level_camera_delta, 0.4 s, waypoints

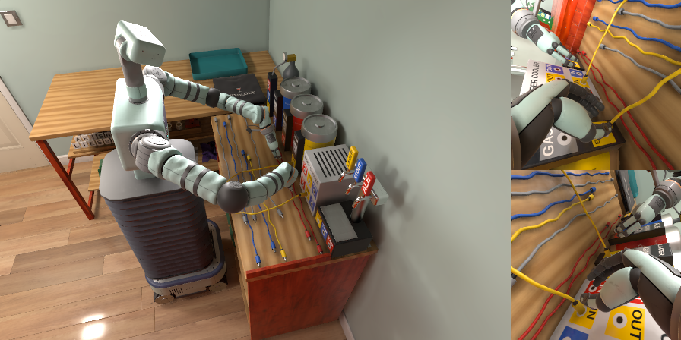R 139 1001 861, 37 93 0, -16 6 98, 21, tips 13 23 104, 20 56 105, 5 56 106. L 91 1001 1060, 33 93 16, -31 -6 95, 21, tips 13 -23 104, 20 -56 105, 6 -56 105. Base. Camera 1114, -1 72 69, 100 1 0

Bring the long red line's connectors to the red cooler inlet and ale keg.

R476500505503547501501t500499501i500500500m500500500 L471500527497450499499t500500500i500500500m500500500 B500500500
